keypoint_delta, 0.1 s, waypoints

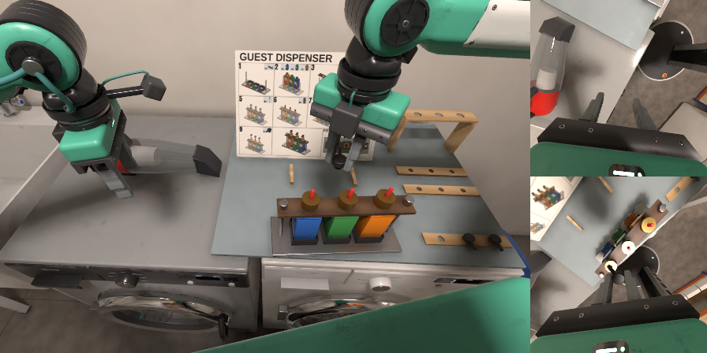R 122 286 284, 0 100 -1, 80 -1 -59, 22. L -232 318 271, 0 100 0, 22 0 -97, 54. Base. Camera 569, 0 76 65, 100 0 0

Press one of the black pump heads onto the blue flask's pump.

R488509500505500490493501510 L501500500499500500501500500 B500500500
